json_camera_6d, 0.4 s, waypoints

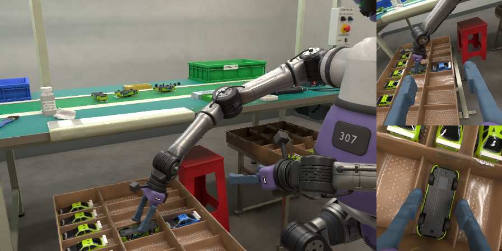R -154 311 1059, -41 91 6, -40 -24 88, 56. L 152 123 820, -48 13 87, 85 -16 50, 78. Camera 1074, -2 -96 -27
{"right": {"position": [-0.154, 0.311, 1.059], "rotation": [-0.816, -0.343, -0.465, -0.403, -0.238, 0.883], "gripper": 0.056}, "left": {"position": [0.152, 0.123, 0.820], "rotation": [-0.201, -0.979, 0.035, 0.854, -0.157, 0.496], "gripper": 0.078}}

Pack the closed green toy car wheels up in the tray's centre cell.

{"right": {"position": [-0.139, 0.242, 1.047], "rotation": [-0.819, -0.338, -0.464, -0.403, -0.237, 0.884], "gripper": 0.080}, "left": {"position": [0.152, 0.123, 0.820], "rotation": [-0.200, -0.979, 0.034, 0.854, -0.157, 0.495], "gripper": 0.078}}
